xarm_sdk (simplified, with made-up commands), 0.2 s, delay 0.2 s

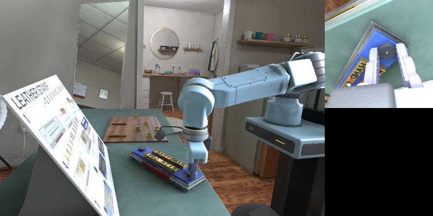R 637 303 40, 0 0 -100, 25 97 0, 25. Base. Camera 845 767 312, -24 -95 -21, -97 24 4
arm.set_servo_cartesian([637.0, 302.9, 39.6, 180.0, -0.1, 165.5])
arm.set_gripper_position(295)
base.move(0.0, 0.0, 0.0)

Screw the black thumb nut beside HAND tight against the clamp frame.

arm.set_servo_cartesian([637.1, 301.3, 41.6, 180.1, 0.2, 165.6])
arm.set_gripper_position(414)
base.move(0.0, -0.1, 0.0)
